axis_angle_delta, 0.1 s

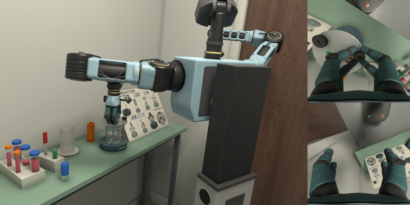R 366 -302 411, 0 0 -100, 0 100 0, 112, tips 19 -66 131, 19 66 131, -19 66 131, -19 -66 131. L 399 273 164, 0 0 -100, -76 65 0, 8, tips 19 12 131, 19 -12 131, -19 -11 131, -19 11 131. Base. Camera -627 680 546, 82 -51 -24, -51 -86 8

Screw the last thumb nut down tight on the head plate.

right position: 0.0 0.1 0.0; rotation: -0.53 -0.84 0.08 0.1
left position: 0.0 0.0 0.0; rotation: -0.03 0.16 0.99 0.2; gripper: 1.2; thumb: -0.1 0.3 0.1; index: 0.0 -0.2 0.1; middle: 0.0 -0.2 0.1; ring: 0.0 0.3 0.1
base: 0.0 0.0 0.0
